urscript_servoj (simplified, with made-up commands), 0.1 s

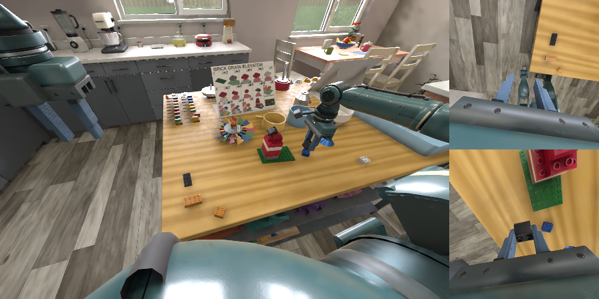R joints 85 80 -91 90 89 -84 -64, 418 -500 929, -1 0 -100, 96 -28 -1, 31. L joints 125 37 -101 101 119 -97 53, 417 148 1160, 0 1 -100, -16 -99 -1, 41. Torso joints 405. Base. Head -20 44. Camera 107 -28 1337, 68 -25 -69, -34 -94 0
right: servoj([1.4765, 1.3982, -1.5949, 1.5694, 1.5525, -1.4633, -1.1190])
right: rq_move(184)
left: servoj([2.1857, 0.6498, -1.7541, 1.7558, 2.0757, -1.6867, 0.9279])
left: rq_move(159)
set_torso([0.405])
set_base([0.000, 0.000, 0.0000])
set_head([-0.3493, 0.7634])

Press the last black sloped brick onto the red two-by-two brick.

right: servoj([1.4760, 1.3821, -1.5808, 1.5634, 1.5540, -1.4771, -0.9442])
right: rq_move(255)
set_base([0.000, 0.000, -0.0001])
